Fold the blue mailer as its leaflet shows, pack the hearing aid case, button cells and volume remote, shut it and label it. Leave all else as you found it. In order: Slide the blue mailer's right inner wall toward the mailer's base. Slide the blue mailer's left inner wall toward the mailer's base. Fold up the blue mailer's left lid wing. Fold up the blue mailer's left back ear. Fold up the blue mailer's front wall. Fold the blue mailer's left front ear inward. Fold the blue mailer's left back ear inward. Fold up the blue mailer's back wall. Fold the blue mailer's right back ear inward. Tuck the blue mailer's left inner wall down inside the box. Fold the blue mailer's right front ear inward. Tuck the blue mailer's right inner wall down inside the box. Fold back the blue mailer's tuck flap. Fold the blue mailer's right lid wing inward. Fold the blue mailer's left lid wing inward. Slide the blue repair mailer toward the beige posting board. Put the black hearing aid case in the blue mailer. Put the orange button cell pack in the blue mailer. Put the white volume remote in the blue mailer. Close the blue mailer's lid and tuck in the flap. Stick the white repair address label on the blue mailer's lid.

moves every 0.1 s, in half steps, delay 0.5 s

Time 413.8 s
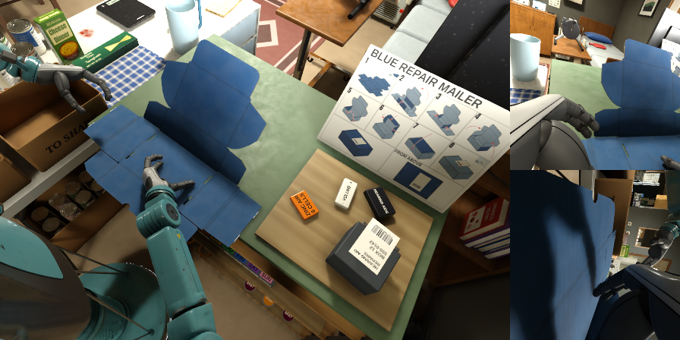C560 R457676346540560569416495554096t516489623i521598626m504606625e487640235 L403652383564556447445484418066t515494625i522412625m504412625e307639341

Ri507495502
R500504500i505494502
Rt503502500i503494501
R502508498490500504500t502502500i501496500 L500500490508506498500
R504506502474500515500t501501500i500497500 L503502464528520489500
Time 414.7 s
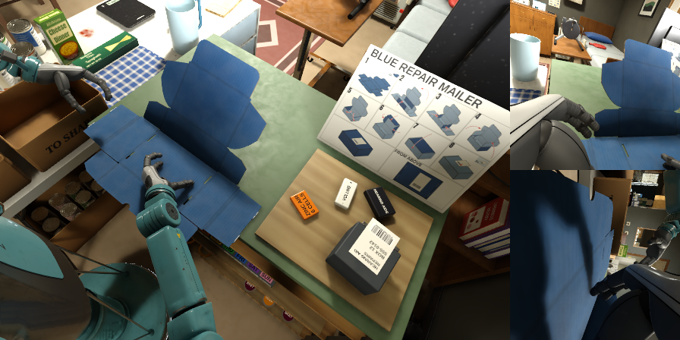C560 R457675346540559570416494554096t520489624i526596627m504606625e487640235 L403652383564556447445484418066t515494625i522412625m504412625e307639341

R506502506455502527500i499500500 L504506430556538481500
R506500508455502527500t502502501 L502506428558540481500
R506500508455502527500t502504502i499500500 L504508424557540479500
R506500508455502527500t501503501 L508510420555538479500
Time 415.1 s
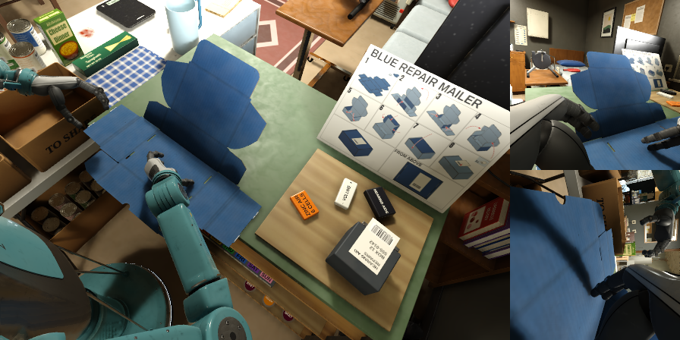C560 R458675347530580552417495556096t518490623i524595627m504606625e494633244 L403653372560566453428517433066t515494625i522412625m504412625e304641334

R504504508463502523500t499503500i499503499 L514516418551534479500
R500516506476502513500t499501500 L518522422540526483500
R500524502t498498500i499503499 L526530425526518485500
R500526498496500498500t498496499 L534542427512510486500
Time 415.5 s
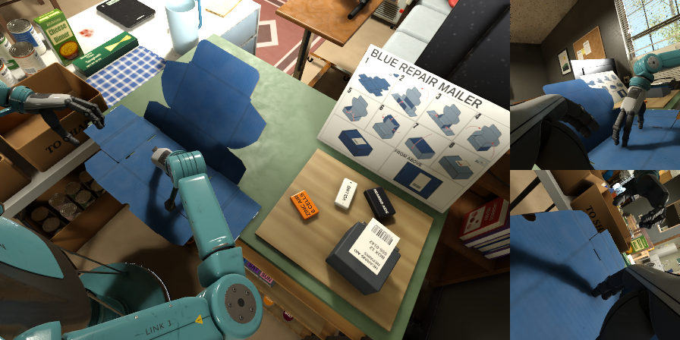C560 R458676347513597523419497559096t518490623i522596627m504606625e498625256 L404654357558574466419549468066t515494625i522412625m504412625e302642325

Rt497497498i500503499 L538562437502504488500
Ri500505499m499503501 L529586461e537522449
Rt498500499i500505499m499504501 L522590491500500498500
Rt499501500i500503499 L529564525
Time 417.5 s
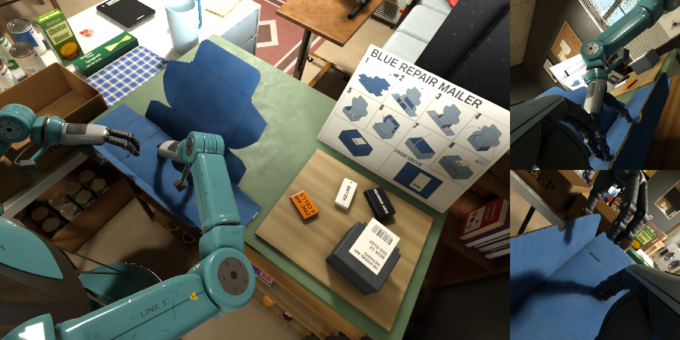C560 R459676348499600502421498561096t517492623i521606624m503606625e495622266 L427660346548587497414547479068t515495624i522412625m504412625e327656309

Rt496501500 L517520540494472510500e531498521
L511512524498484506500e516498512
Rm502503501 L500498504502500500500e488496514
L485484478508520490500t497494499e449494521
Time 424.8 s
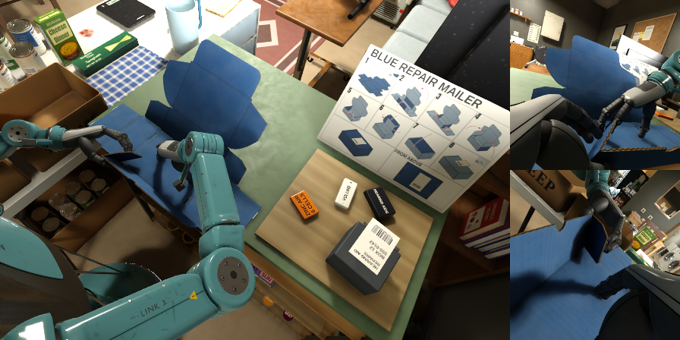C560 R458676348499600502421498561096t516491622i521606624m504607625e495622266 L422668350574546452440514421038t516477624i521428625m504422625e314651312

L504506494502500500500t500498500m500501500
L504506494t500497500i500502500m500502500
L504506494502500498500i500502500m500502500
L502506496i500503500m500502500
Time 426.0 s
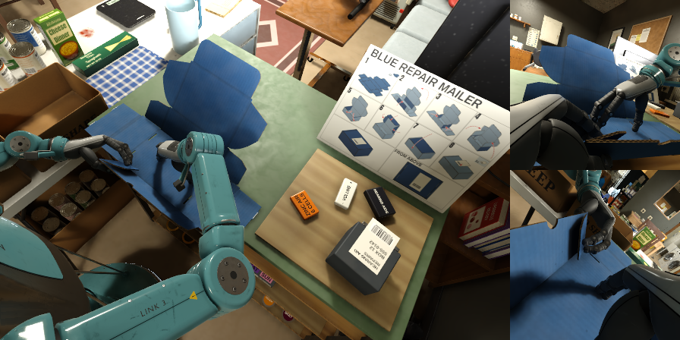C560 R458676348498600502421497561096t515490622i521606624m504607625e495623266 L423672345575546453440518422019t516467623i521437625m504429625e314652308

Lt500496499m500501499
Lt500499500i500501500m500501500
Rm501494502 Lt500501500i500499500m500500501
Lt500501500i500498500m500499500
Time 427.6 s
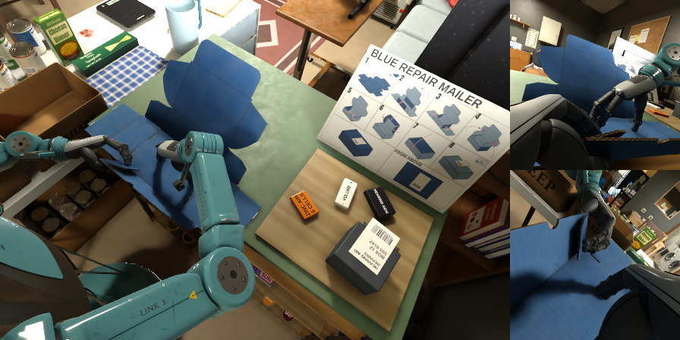C560 R458676348499600502421498561096t515490622i521606624m504607625e494622266 L423672345575546453440518422019t516468623i521435624m504432625e314652308

Lt500501500
Rm501493502 L496500504t500502500i500498500m500499500
Rt497503501 L474494519t500502500
L447488535496500502500t500503500i500497500m500497500
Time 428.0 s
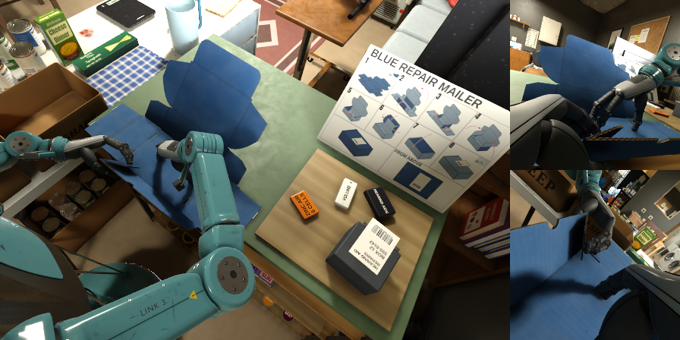C560 R458676348499600502421498561096t515490622i521606624m504607625e494622266 L423672345575546453440518422033t515477624i521429625m504427626e314652308

L419476552488500508500t500504500i500497500m500497499
L411468558482500512500m500498500
Rt497503500 L441478540486500510500
L480492517
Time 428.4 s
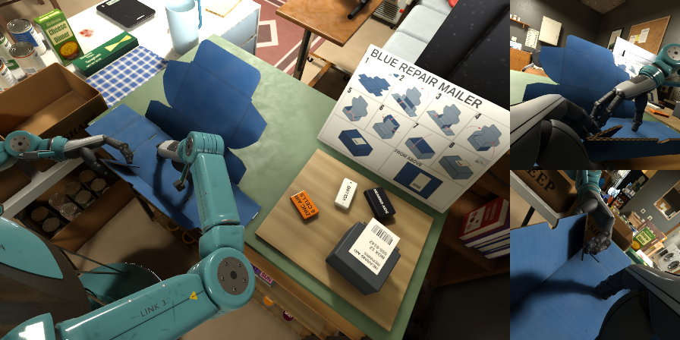C560 R458676348498600502421497561096t515490622i521606624m504606626e495623266 L422672346575546453440518422036t515478624i522428625m504426626e314652308

Rm501494502 L500500502m500501500
hold
hold
hold
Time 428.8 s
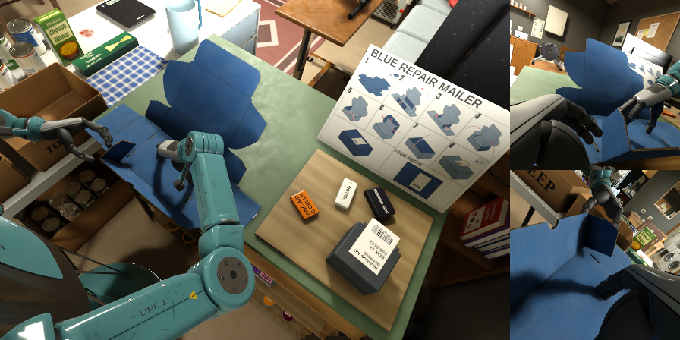C560 R458676348498600502420497561096t515490623i521606624m504606625e494623266 L406666356572547450439508421043t515482624i522425625m504423625e302645314

Rt498503500
Rm501494501
hold
Rm501493501
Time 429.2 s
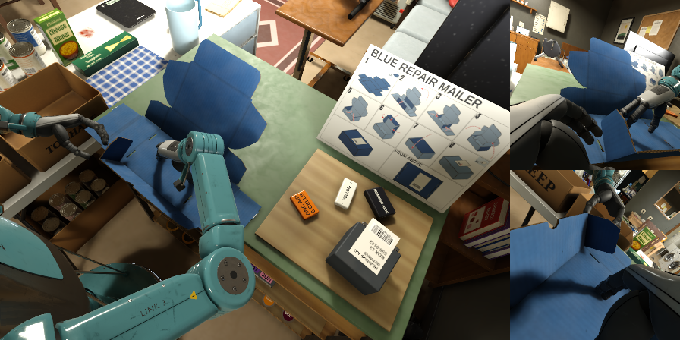C560 R458676348498600502420497561096t515490622i521606624m504607626e494622266 L405666356572547449439507421043t515482624i522425625m504424626e300644316

hold
hold
hold
Rm501493502
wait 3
Rt498502501
Rm501492503
hold
hold
L498500510498500502500i500499500m500499500
L481494548496500506500t500503500i500497500m500497500
L472488591494500510500
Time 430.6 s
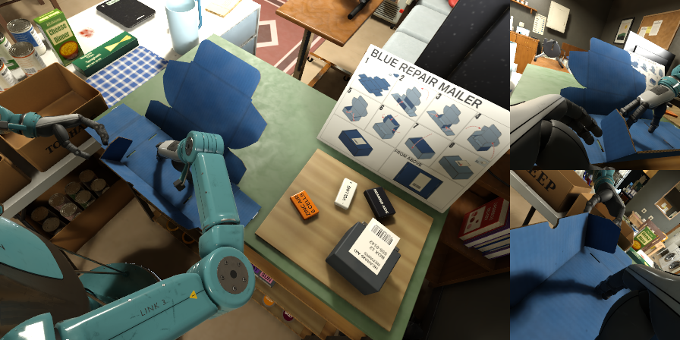C560 R458676348499600502420498560096t515490622i521606624m504607625e494622266 L405666356572547449439507421043t515482624i522425625m504424626e301644316

L495492614496500508500t500505500i500495500m500495500
L531500619502500504500t501502500i499498500m500498500
Rm500494501 L555506619506500502500t501505500i499495500m500495500
Rt499503500 L565510616506498502500t500502500i500498500m500498500
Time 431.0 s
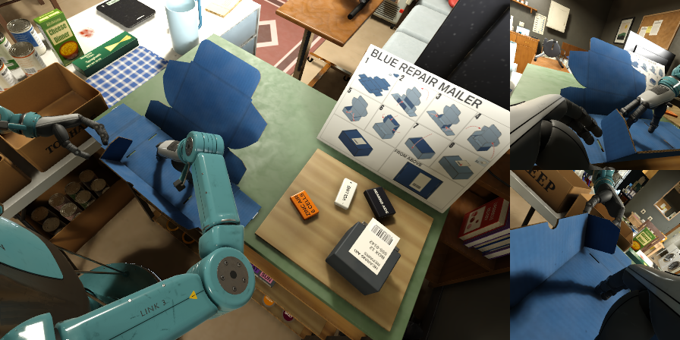C560 R458676348498600502420497560096t515490623i521606624m504606626e494623266 L405666357572547449439506421043t515482624i522424625m504424626e300644316

L569514614508496502500t500506500i500494500m500495500
L571518610508492500500
L573526606508484496500
L577534598508478494500
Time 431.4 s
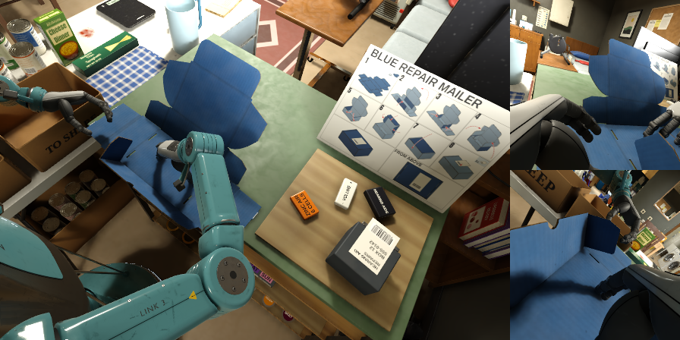C560 R458676348498600502420497560096t515490623i521606624m504606626e494623266 L404665378569549448439502421052t515486624i521420625m504419626e306642332

Rm501493502 L580534564506480494500
L577528528504486496500
L560520488
L539512459496498502500
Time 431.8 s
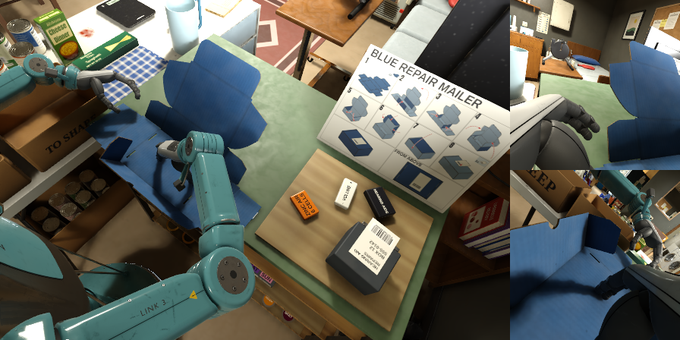C560 R458676348499600502420498560096t515490622i521606624m504607625e494622266 L418667402570552451440506420062t515492624i521414625m504415626e327642348

L509502444484504506500
L485490442472510509500
L485484442458516513500
L502482440448520517500
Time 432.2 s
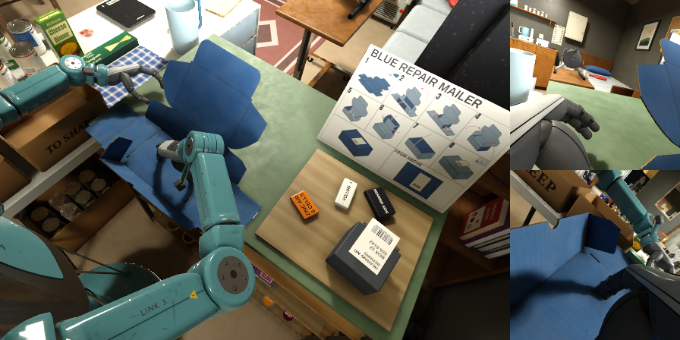C560 R458676348498600502420498560096t515490622i521606624m504607625e494622266 L432672415578549461450511414064t515493624i521413625m504414626e348640354

L520486439446514519500
L533492441454504517500t501499500i500503500m500502500
L535498453470500507500t501495500i500502500
L533500465486498498500t501489500i500506500m500503499
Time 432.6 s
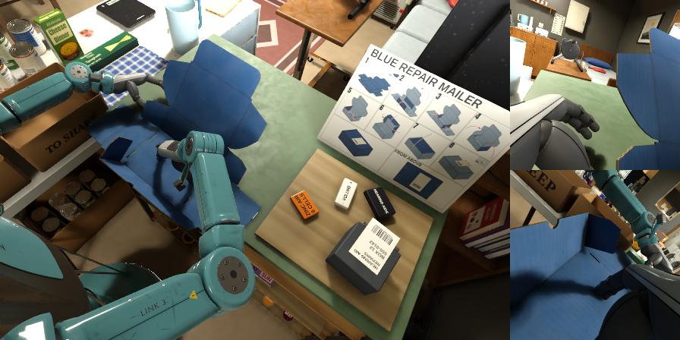C560 R458676348498600502420498560096t515490622i521606624m504607625e494622266 L437672405575548455448501414064t515492624i521413625m504414626e344643350

L525504477496498496500t502479498i500512499m500507499
L520504483498498496500t502477497i500514499m500508499
L516506490t502475494i500517497m500511498
L516506490498498498500t501491498i500508499m500505499
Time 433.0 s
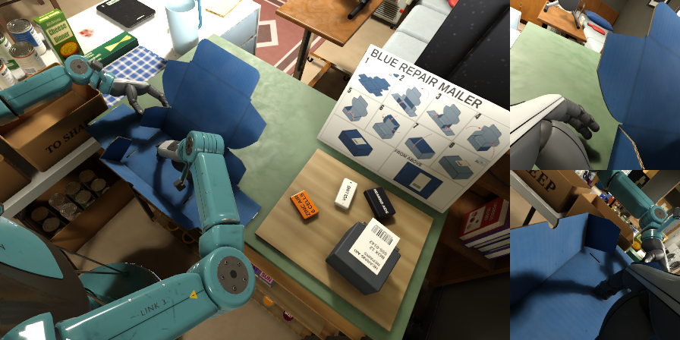C560 R458676348498600502420498560096t515490622i521606624m504607625e494622266 L439669392565537434443465425063t514492624i521414625m504414626e344641353

L514508492t500500501i500505500m500505501
L514508494500500498500t499504502i500501501m500502501
L514508496t500501500i500500499m500500499
L514508498t500495498i500501499m500501499
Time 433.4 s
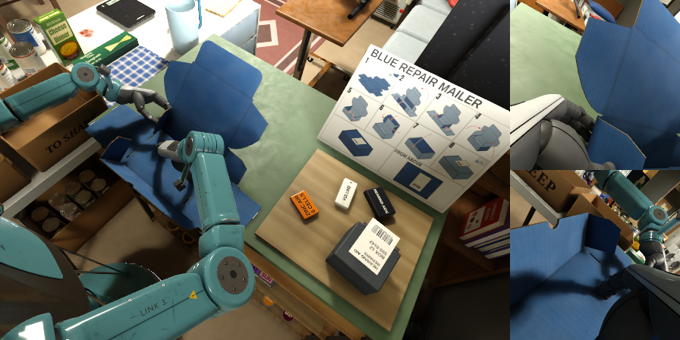C560 R458676348498600502420498560096t515490622i521606624m504607625e494622266 L445669386566531432444461427035t516473623i521424625m504421625e346642351

Rt499502501 L512510500m500502499
L510508500t499510503i500495502m500500502
L508508498m500502502
L508508498
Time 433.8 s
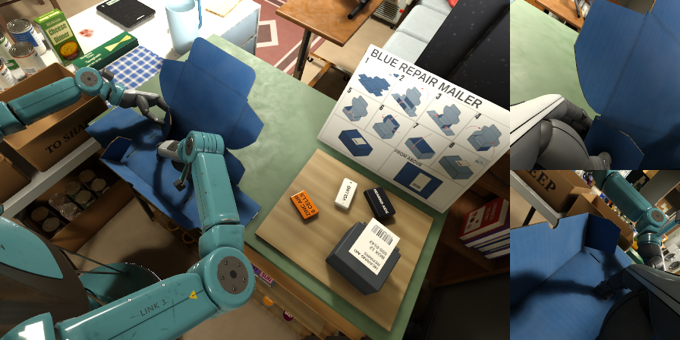C560 R458676348498600502420498560096t515490622i521606624m504607625e494622266 L447670384567530432444461427021t516466622i521432625m504428625e348643349

L508508500m500505500
L508506502502500500500m500505500
L508504500m500505500
L506504500i500501500m500499500
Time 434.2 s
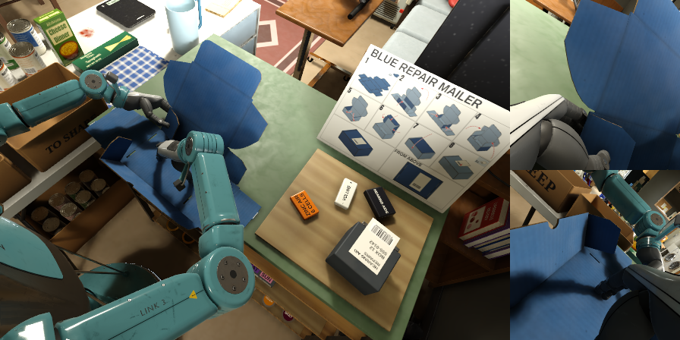C560 R458676348498600502420497560096t515490622i521606624m504606625e494622266 L449671384567530432443462427017t516463621i521432624m504430623e350643349

L504504500t500493499i500505499m500500499
hold
Rt500502500 Li500504499m500501500
Lt500496499i500502500m500501500
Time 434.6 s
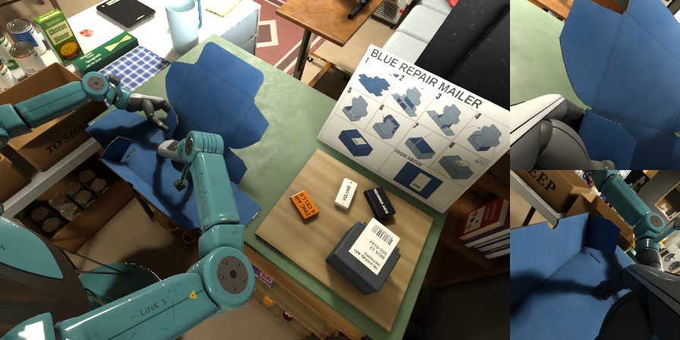C560 R458676348498600502420497560096t515490623i521606624m504606625e494622266 L451673383567530432443462427029t515475624i521427626m504434625e351643349

Lt500496499i500503500m500502500
L502504502t500495499i500504500
L504504502t500494499i500505499m500502500
Rm501494502 L504504502t500494499i500505499m500502500
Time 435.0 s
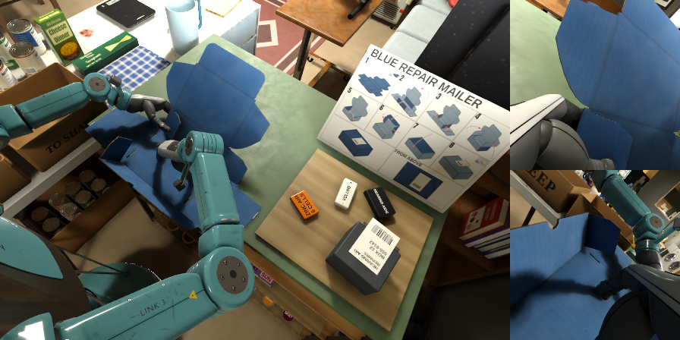C560 R458676348498600502420497560096t515490623i521606624m504606625e494622266 L451673383567530433443463427023t515471624i521431625m504435624e352643349

L504504500t500493499i500506499m500503500
Lt501493498i500506498m500503499
Lt501493498i500507498m500504499
Lt501493497i500507498
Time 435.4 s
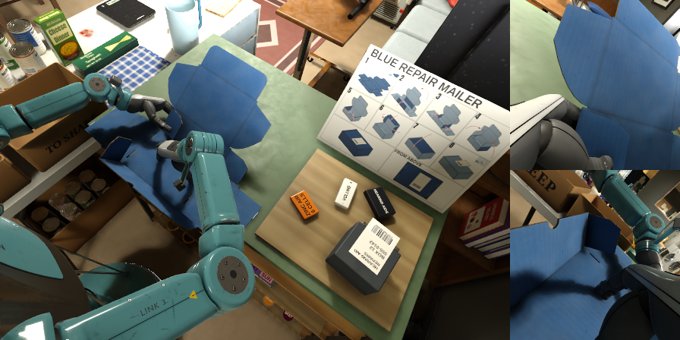C560 R458676348498600502420497560096t516490622i521606624m504606625e494622266 L451673383567530433443463427019t516469623i521432625m504437624e352643349

Lt500492498
Lt500496499i500504499
Lt499500500i499500500m500499500
Rm500494502 Lt500501500i500499500m500498500
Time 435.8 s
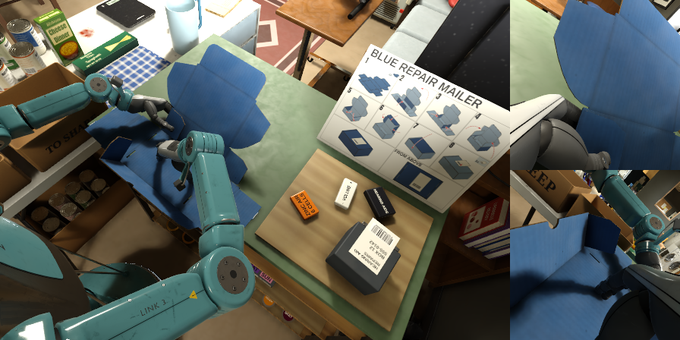C560 R458676348498600502420497560096t516490622i521606624m504606625e494622266 L452673383567530433443463427009t516463623i521437624m504441624e352643349

Lt500502500i500498500m500497500
Lt500501500i500499500
hold
Lt500503500i500497500m500496501
hold
Lt500503500i500499500m500496501
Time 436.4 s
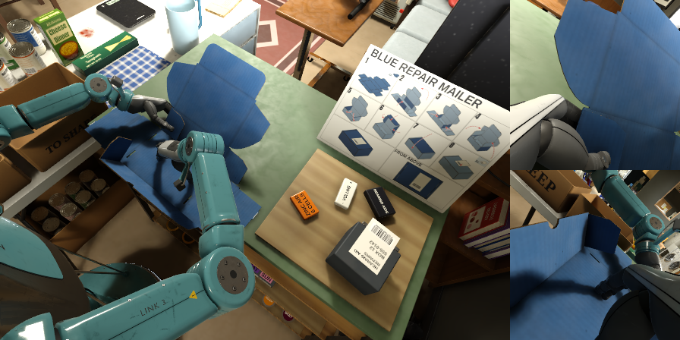C560 R458676348498600502420497560096t516490622i521606624m504606625e494622266 L452673383567530433443463427009t516463623i521437624m504442623e352643349

Li500502500m500497500
Lt499506500i500498500m500491500
Lt499510501i500497501m500488501
Rm501494502 Lt499512501i500496501m499487502
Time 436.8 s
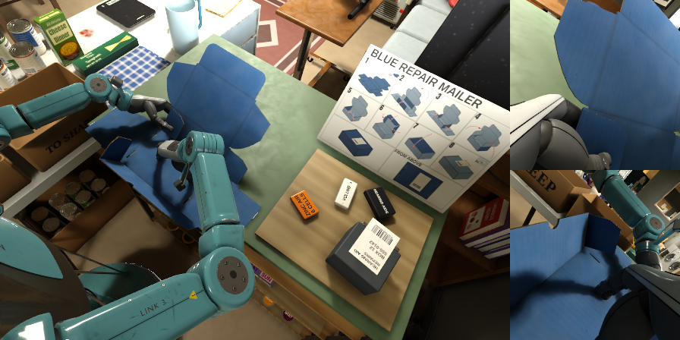C560 R458676348498600502420497560096t515490622i521606624m504606625e494622266 L452673383567530433443463427014t516466623i521434624m504440623e352643349

Lt499510501i500497501m499489502
Lt499507501m499490502
hold
L490506512t500503500i500497500m498491502
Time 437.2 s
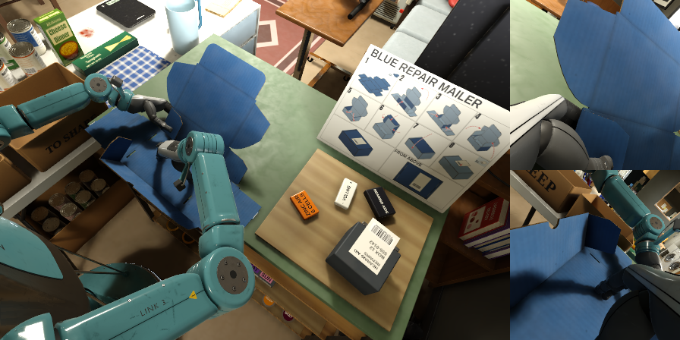C560 R458676348498600502420497560096t515490622i521606624m504606625e494622266 L452673383567530433443463427019t516469623i521434624m505437623e352643349

L469500533500500502500
L443490557508502502500t501503500i500495500m498490501
L424478576520504501500t501500500i500497500
R508508490494502498500t500505501i500497501m501490501 L414460564534506503500t500501500i500495500m499495500
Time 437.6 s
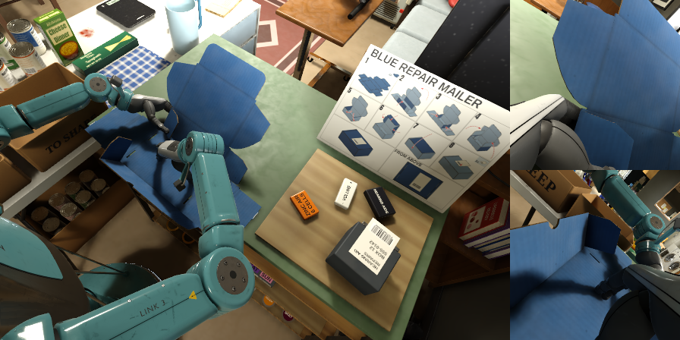C560 R458676348498600502420497560096t515490622i521606624m504606625e494622266 L452673383567530433443463426039t514483624i521430625m505428624e352643349

R520474483492510500500 L406446520544508511500t500499500m501502499
R537444471488520504500t500503502i500497501m500493500 L409442476546510519500t500502500i500495500m501502499
R559442452486536510500t500500501i500497500 L425440454549514523500
R578464438484548518500t500501501i500495500m499500499 L451446445551518525500t500504500i500496500m500499500
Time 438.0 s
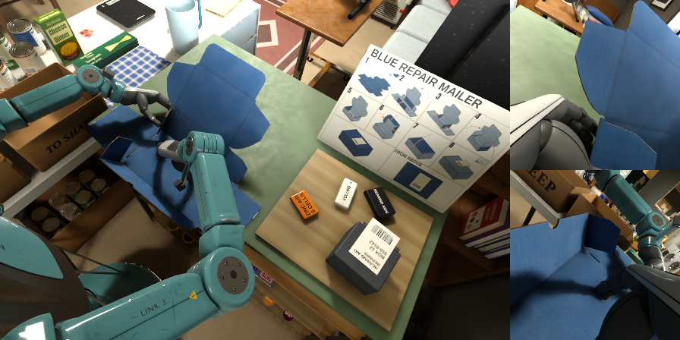C560 R458676348498600502420497560096t516490622i521606624m504607625e494622266 L444671391567534433443466425049t515486624i521425625m503418626e349642351

R589482442487554526500t500505501i500499501 L486452434553524531500t500504500i500496500m500498500
R587488458491558532500t500501500i500502500 L512456424553530535500m500497500
R587492472495562538500t500501500i500498500m500499500 L530460421553532537500t500504500i500496500m500496500
R588496482499566542500t500510501i500490501m500496500 L542470423551530535500
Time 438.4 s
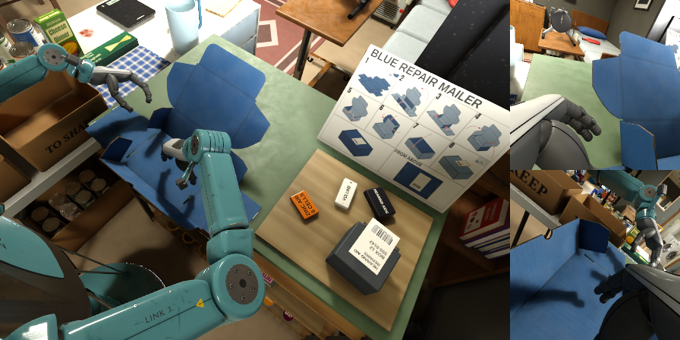C560 R463669344495600497427499568091t515494624i521603625m505598626e498620263 L425661394559559445440485421052t515486624i521420625m504418625e331639354

R584500488501566542500t500502500i500498500e502500438 L560482426543524531500
R578502490501562540500t500502499i500497499m500495500e501500448 L578496428533520525500
R576500490501560540500t500500499i500498499m500495500 L594510428527516523500
R566502490503554536500t500503500i500497500m500496500 L598526431523514519500
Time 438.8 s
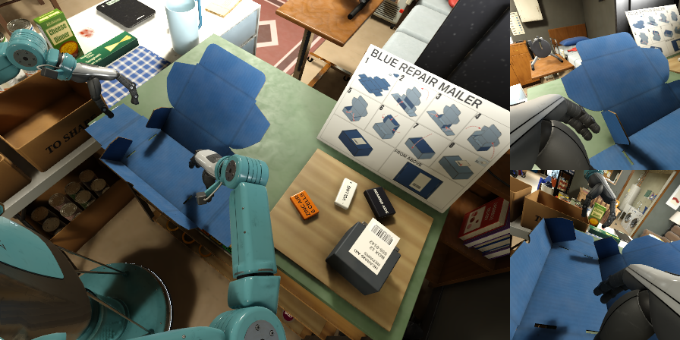C560 R480664333473596495460494592087t515497625i521601626m504598625e505618245 L421652380533588465428500430059t515490624i521416626m504416625e321634356

R538502493503532520500t500504500i500497500m500498500 L579552446516510514500
R510502498t500511501i500493501m500497500 L551582465510506510500
Rt500501500i500498500m500499500 L526602483
R500500502 L512604494
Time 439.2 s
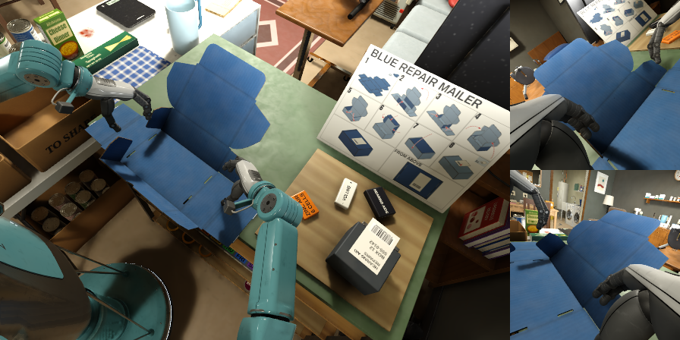C560 R496663331447584514509489599077t516501625i521594625m504593625e506618232 L434650366510599490417502444064t515493624i521413626m504413625e339633361

L504590498498500500500
R500500500 L500568500496500502500e490510488
L500536502
Rt500499500 L494530500
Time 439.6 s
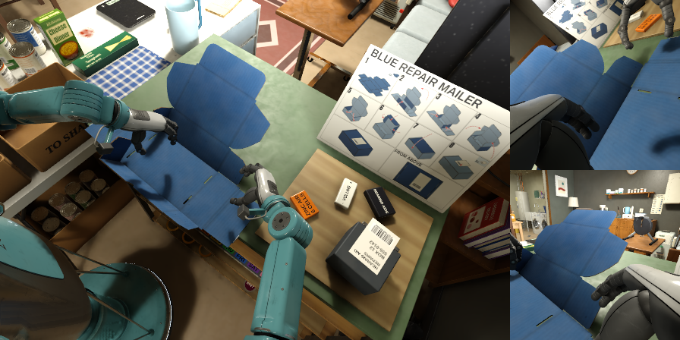C560 R503663330441576526529490595068t516506625i521589626m504590625e505619227 L448660356500600500414500449064t515493624i521413626m504413625e358635357

hold
Li501497500m501498501
Lm501497501
Li501496500
